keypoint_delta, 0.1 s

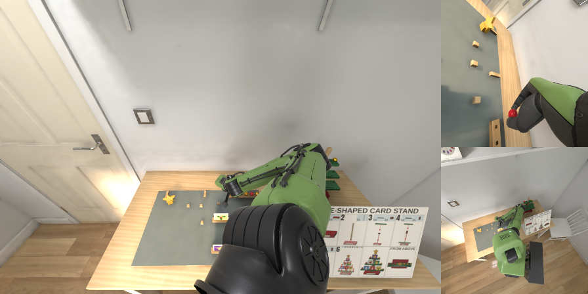R 29 685 486, 28 91 30, -74 1 68, 7, tips 15 31 124, 15 62 126, 7 44 65, -10 42 57. Base. Head -60 39. Camera 766, 0 63 78, 100 0 0

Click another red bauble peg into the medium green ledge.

R512498504499500495511501487t500508498i501492498m500500501r500500500 B500500500 E500500
